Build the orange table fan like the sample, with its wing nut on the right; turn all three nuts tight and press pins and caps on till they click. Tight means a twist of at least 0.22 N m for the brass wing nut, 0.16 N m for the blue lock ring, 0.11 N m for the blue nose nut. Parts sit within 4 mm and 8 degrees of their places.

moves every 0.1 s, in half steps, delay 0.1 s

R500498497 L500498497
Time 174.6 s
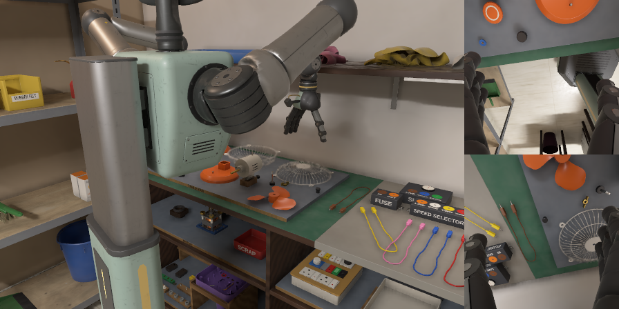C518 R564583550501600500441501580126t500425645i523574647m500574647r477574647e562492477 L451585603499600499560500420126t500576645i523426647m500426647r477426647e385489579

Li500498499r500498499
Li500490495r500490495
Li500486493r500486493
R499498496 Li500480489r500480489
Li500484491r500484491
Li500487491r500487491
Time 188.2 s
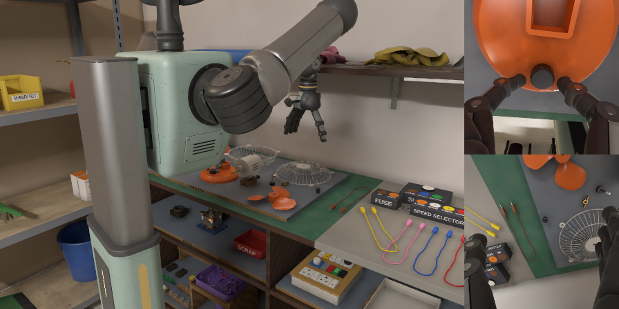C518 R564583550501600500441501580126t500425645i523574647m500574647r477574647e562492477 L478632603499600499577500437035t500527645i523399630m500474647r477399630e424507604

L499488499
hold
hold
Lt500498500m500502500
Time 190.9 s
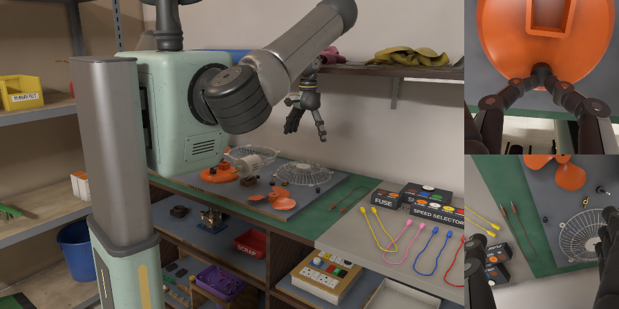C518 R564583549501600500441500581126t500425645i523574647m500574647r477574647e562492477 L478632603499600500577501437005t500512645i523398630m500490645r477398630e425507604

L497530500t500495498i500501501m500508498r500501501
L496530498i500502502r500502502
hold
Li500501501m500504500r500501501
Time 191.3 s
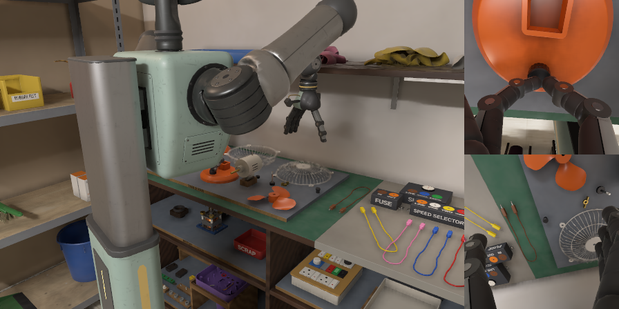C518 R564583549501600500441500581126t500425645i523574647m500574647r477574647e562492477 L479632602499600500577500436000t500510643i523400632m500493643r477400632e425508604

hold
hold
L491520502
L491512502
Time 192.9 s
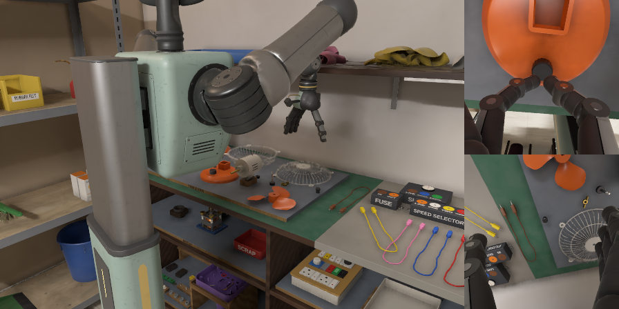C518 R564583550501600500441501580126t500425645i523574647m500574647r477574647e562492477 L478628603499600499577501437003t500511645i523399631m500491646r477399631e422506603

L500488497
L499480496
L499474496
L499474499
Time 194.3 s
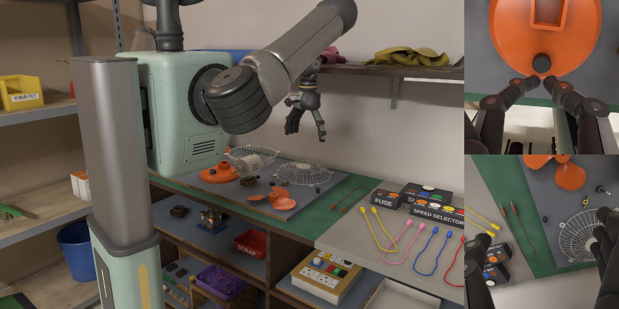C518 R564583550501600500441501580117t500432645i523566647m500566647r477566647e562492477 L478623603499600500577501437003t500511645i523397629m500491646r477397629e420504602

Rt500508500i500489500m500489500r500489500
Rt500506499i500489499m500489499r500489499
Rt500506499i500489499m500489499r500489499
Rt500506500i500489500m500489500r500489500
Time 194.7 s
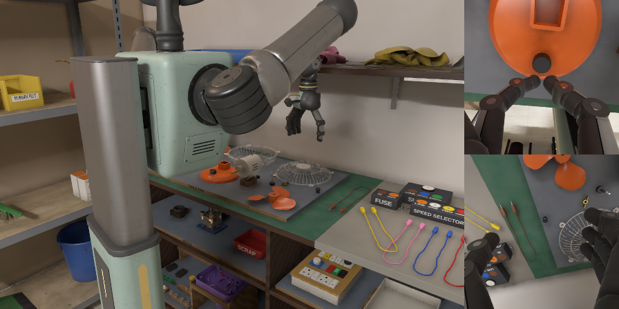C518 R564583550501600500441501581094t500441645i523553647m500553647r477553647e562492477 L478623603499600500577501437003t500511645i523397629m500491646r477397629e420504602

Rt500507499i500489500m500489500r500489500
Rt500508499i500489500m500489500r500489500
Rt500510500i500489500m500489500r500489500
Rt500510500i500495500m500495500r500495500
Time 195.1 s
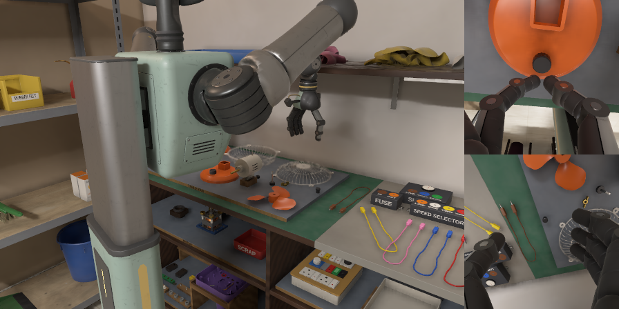C518 R564583550501600500441501581072t500449645i523539646m500539646r477539646e562492477 L478623603499600500577501437003t500511645i523397629m500491646r477397629e420504602

Rt500510500i500495500m500495500r500495500
Rt500510500
Rt500510500
Rt500509499i500494499m500494499r500494499
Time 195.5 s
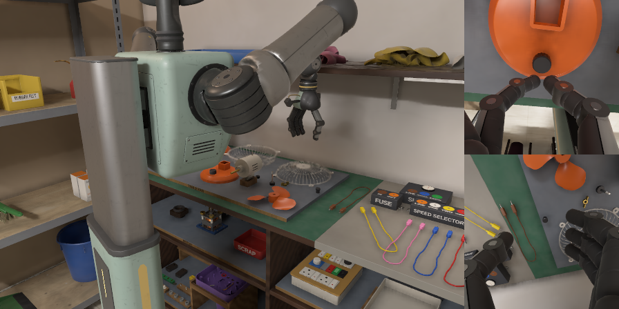C518 R564583550501600500441501581059t500459645i523535646m500535646r477535646e562492477 L478623603499600500577501437003t500511645i523397629m500491646r477397629e420504602

Rt500501500i500499500m500499500r500499500
Rt500501500
Rt500501501
Rt500501500
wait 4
R499496493
hold
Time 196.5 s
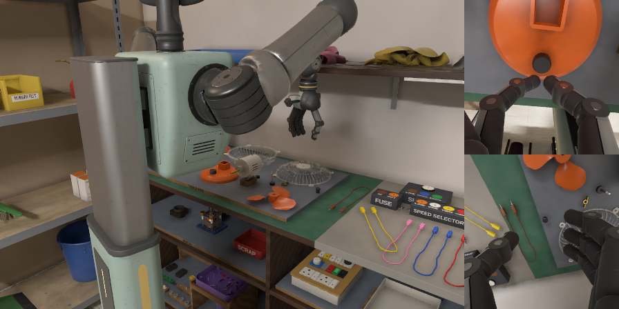C518 R564583550501600500441501581051t500464645i523533646m500533646r477533646e562492477 L478623603499600500577501437003t500511645i523397629m500491646r477397629e420504602

hold
hold
B500500502
B500502508
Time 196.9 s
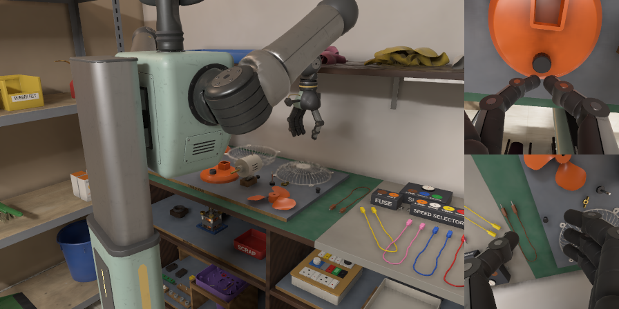C518 R564583550501600500441501580052t500464645i523533646m500533646r477533646e562492476 L477623603499600500578501437003t500511645i523397629m500491646r477397629e419504602

B501504517
B501507527
B501509536
B501511545
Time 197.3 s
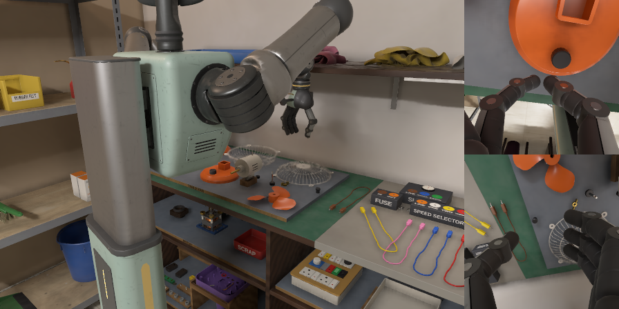C518 R558583558501600500436500577052t500464645i523533646m500533646r477533646e561492483 L468623606499600500581501442003t500511645i523397629m500491646r477397629e412504602

R497498497 B502513554
B502514560
B502516566
B502517571
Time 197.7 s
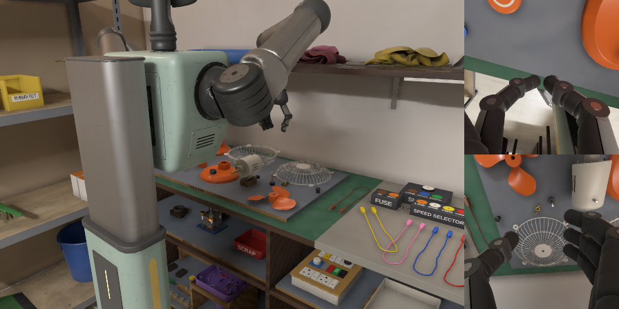C518 R538583579501600500424501565052t500464645i523533646m500533646r477533646e554492504 L441623611499600499590501456003t500511645i523397629m500491646r477397629e388504598

B502519577
B502519579
B501520581
B501520582
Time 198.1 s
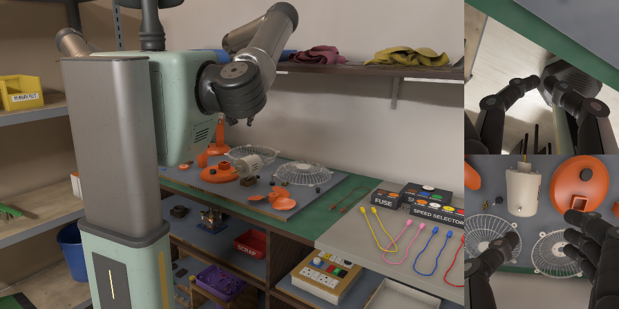C518 R500583604501600500410501543052t500464645i523533646m500533646r477533646e532492538 L398623610499600499598501481003t500511645i523397629m500491646r477397629e347504582

B502520582
B502519579
B502518577
B502517573
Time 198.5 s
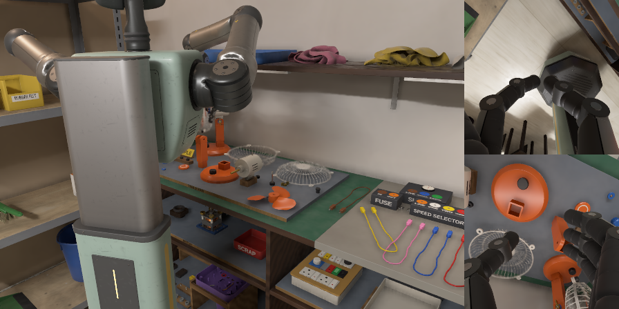C518 R460583617501600500402501520052t500464645i523533646m500533646r477533646e508492561 L360623599500600499600501505003t500511645i523397629m500491646r477397629e317504560

B502516568
B501515561
B501513554
B502511547
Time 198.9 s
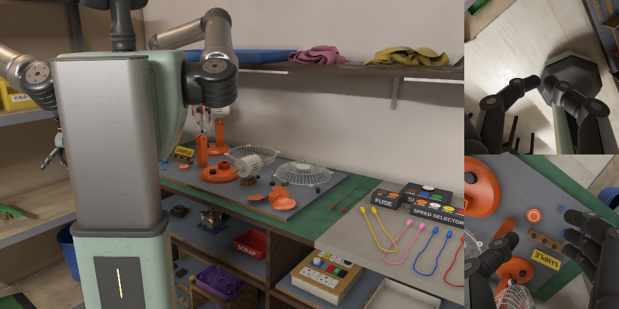C518 R428583621501600500400501502052t500464645i523533646m500533646r477533646e485492575 L333623585500600499597500523003t500511645i523397629m500491646r477397629e298504538

B502509539
B501507530
B500505519
B500502510
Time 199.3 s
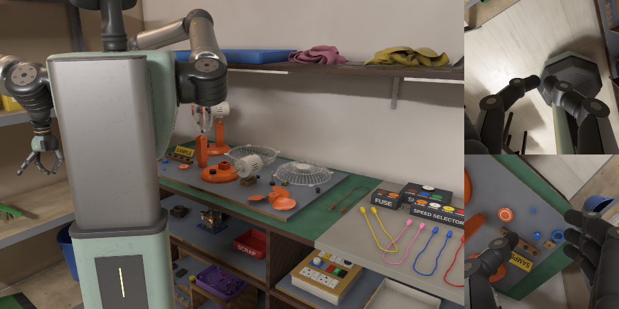C518 R411583621501600500400501492052t500464645i523533646m500533646r477533646e473492580 L320623576500600499595501532003t500511645i523397629m500491646r477397629e290504526

hold
hold
hold
hold
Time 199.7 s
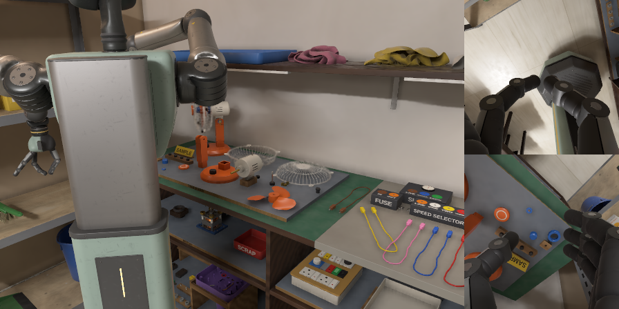C518 R411583621500600501400500492052t500464645i523533646m500533646r477533646e472492581 L320623575500600499594501533003t500511645i523397629m500491646r477397629e290504525

hold
hold
hold
hold
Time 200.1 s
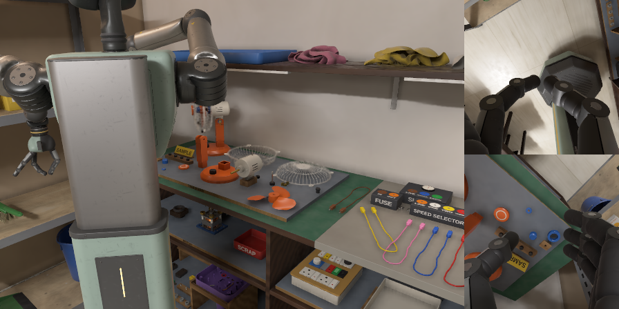C518 R410583620501600501400501492052t500464645i523533646m500533646r477533646e472492581 L320623575500600499594501533003t500511645i523397629m500491646r477397629e290504525

R522504507500508500500
R546512515500516500500
R574522527500528500500
R595528535500536500500
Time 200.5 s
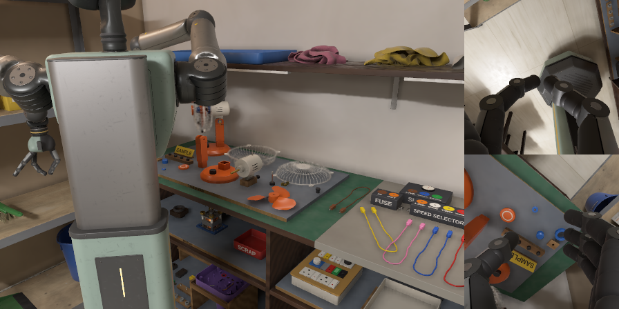C518 R419585624501600500400501504052t500464645i523533646m500533646r477533646e479494582 L320623575500600499594501533003t500511645i523397629m500491646r477397629e290504525

R603530539501538501500
R604530540501540501500e565522509
R603530539500540500500e556522505
R600530538500538500500e552524504
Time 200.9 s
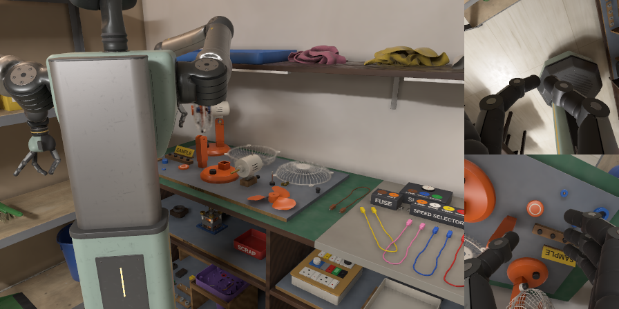C518 R441592633500600500405500533052t500464645i523533646m500533646r477533646e494498584 L320623575500600499594501533003t500511645i523397629m500491646r477397629e290504525

R602530540500540500500
R599530537500538500500
R582524531501530499500
R557516521501522499500
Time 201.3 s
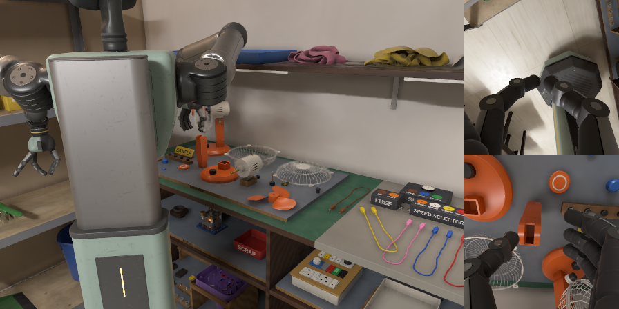C518 R459598640500600500416500555052t500464645i523533646m500533646r477533646e503503584 L320623575500600499594501533003t500511645i523397629m500491646r477397629e290504525

R529506508
hold
hold
hold
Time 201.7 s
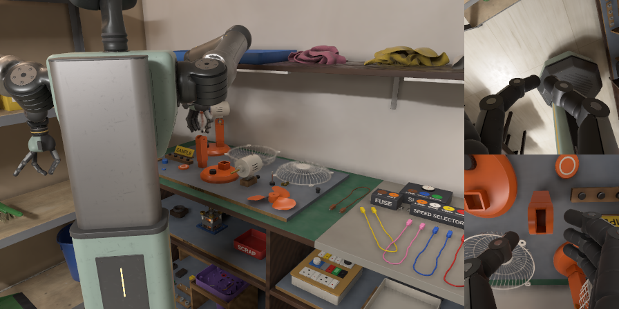C518 R465600642501600500420500560052t500464645i523533646m500533646r477533646e507505584 L320623575500600499594501533003t500511645i523397629m500491646r477397629e290504525

hold
hold
R501510499500504500500
R500522497500506500500
R499538496501506501500
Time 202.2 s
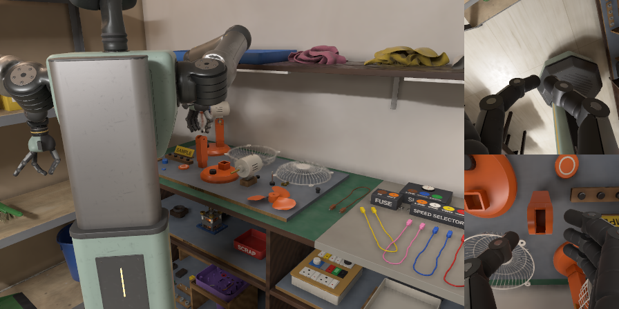C518 R465601642501600500421500562052t500464645i523533646m500533646r477533646e506507585 L320623575500600499594501533003t500511645i523397629m500491646r477397629e290504525

R499546496501508501500
R502540496
R501528499e490514507
R501518499
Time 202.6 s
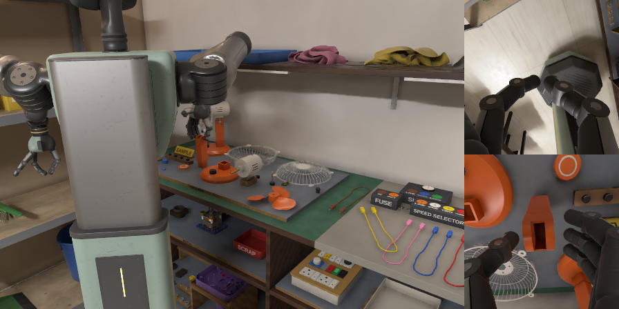C518 R464609642500600501424500565052t500464645i523533646m500533646r477533646e507511586 L320623575500600499594501533003t500511645i523397629m500491646r477397629e290504525

R500510497
hold
R503500497
Rt500502500i500499500m500499500r500499500
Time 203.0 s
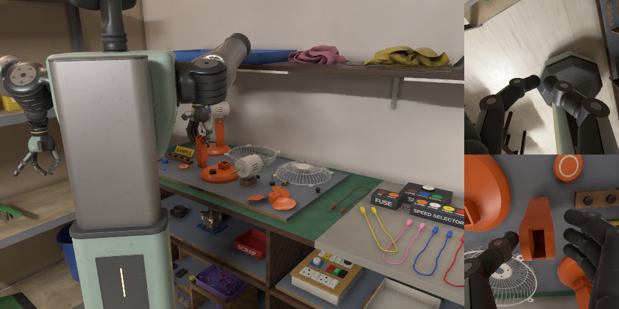C518 R464612642500600501424500565052t500464645i523533646m500533646r477533646e506512586 L320623575500600499594501533003t500511645i523397629m500491646r477397629e290504525

Rt500505500i500495500m500495500r500495500
Rt500509500i500492500m500492500r500492500
Rt500511500i500489500m500489500r500489500
Rt500512500i500489500m500489500r500489500
Rt500510497i500495499m500495499r500495499
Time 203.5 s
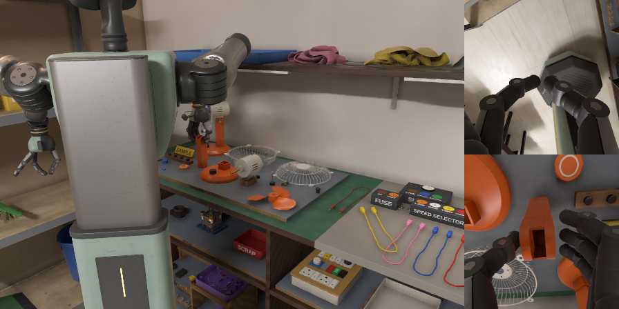C518 R464612642500600501424500565035t500472645i523525646m500525646r477525646e506512586 L320623575500600499594501533003t500511645i523397629m500491646r477397629e290504525

Rt500499500i500499500m500501500r500500501
Rt500514495i500494498m500493498r500494498
Rt500529488i500484495m500483495r500484495
Rt500541476i500476491m500475491r500476490
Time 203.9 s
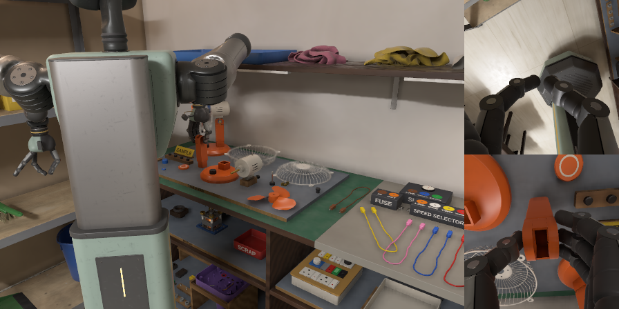C518 R464612642500600501424500565030t500475644i523523646m500523646r477523647e506512586 L320623575500600499594501533003t500511645i523397629m500491646r477397629e290504525

hold
Rt500539477i500476491r500476491
Rm500476491
hold
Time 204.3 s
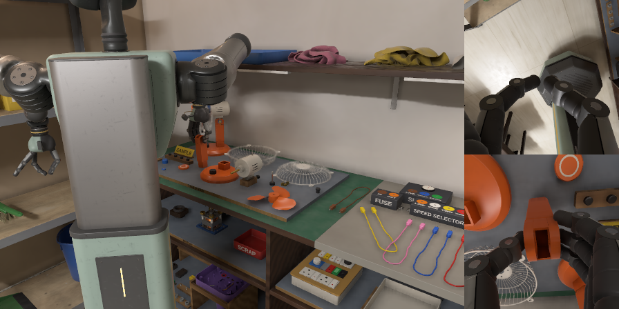C518 R464612642500600501424500565027t500478644i523522646m500522646r477522646e506512586 L320623575500600499594501533003t500511645i523397629m500491646r477397629e290504525

hold
R503484497
R504466496
R513450488
R528444474
